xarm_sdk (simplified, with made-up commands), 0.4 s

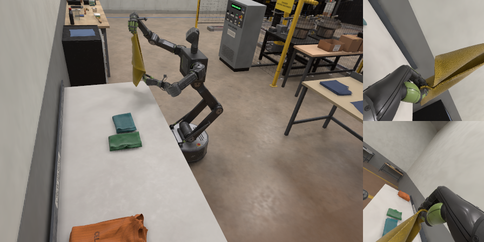R 542 -68 1392, 14 66 -74, 16 72 68, 0, tips 13 38 123, 19 48 125, 2 46 125, -13 47 122, -27 49 110. L 466 -32 1017, 38 -89 24, -92 -39 0, 0, tips 15 -42 123, 20 -56 126, 4 -54 125, -12 -49 121, -28 -50 110. Base. Camera 870 2022 2001, -30 -76 -58, -95 31 8
right.set_servo_cartesian([541.8, -68.3, 1391.8, 137.4, -0.2, 167.7])
right.set_gripper_position(0)
right.move_thumb(12.8, 38.3, 123.4)
right.move_index(19.4, 47.9, 124.8)
right.move_middle(2.4, 46.5, 125.2)
right.move_ring(-12.8, 46.7, 121.9)
right.move_little(-27.2, 48.8, 109.6)
left.set_servo_cartesian([466.1, -32.1, 1017.1, 0.7, -76.2, 112.1])
left.set_gripper_position(0)
left.move_thumb(14.8, -42.5, 123.1)
left.move_index(20.3, -55.6, 125.8)
left.move_middle(3.5, -53.7, 124.9)
left.move_ring(-12.4, -48.7, 121.5)
left.move_little(-27.6, -50.5, 109.6)
base.move(0.0, 0.0, 0.0)

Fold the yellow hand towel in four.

right.set_servo_cartesian([542.4, -71.5, 1391.2, 137.4, -0.2, 165.9])
right.move_thumb(17.7, 59.2, 115.0)
right.move_index(19.8, 34.4, 119.1)
right.move_middle(4.5, 40.5, 121.7)
right.move_ring(-12.8, 46.6, 121.9)
right.move_little(-27.1, 48.7, 109.6)
left.set_servo_cartesian([463.9, -23.4, 1019.4, 0.0, -78.0, 111.0])
left.move_thumb(18.0, -62.3, 114.2)
left.move_index(19.6, -41.4, 119.9)
left.move_middle(4.1, -49.0, 122.8)
left.move_ring(-12.4, -48.6, 121.5)
left.move_little(-27.6, -50.4, 109.6)
